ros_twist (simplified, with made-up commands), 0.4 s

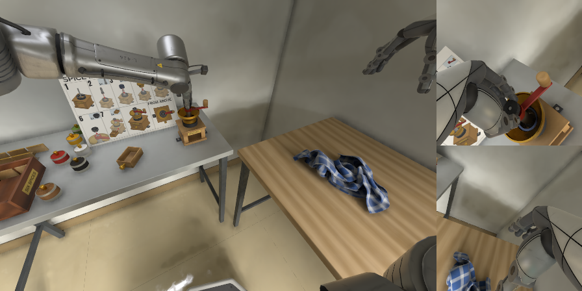R 442 -496 353, 0 0 -100, 100 0 0, 104, tips 9 -10 133, 25 112 135, 7 113 135, -11 113 131. L 748 -2 171, 0 1 -100, -100 4 1, 19, tips 16 -33 134, 27 -68 135, 6 -69 134, -11 -44 65. Base. Camera 136 -17 491, 72 -13 -68, -18 -98 0

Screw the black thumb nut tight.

right_twist: {linear: {x: 0.000, y: 0.000, z: 0.000}, angular: {x: 0.00, y: 0.00, z: 0.00}}
right_gripper: {position: 0.104}
right_thumb: {thumb_x: 0.000, thumb_y: 0.000, thumb_z: 0.000}
right_index: {index_x: 0.000, index_y: 0.000, index_z: 0.000}
right_middle: {middle_x: 0.000, middle_y: 0.000, middle_z: 0.000}
right_ring: {ring_x: 0.000, ring_y: 0.000, ring_z: 0.000}
left_twist: {linear: {x: 0.000, y: 0.000, z: 0.002}, angular: {x: -0.01, y: -0.01, z: -1.61}}
left_gripper: {position: 0.005}
left_thumb: {thumb_x: -0.005, thumb_y: 0.050, thumb_z: 0.030}
left_index: {index_x: 0.004, index_y: -0.026, index_z: 0.010}
left_middle: {middle_x: -0.002, middle_y: -0.021, middle_z: 0.011}
left_ring: {ring_x: 0.000, ring_y: -0.003, ring_z: -0.007}
cmd_vel: {linear: {x: 0.000, y: 0.000}, angular: {z: 0.000}}
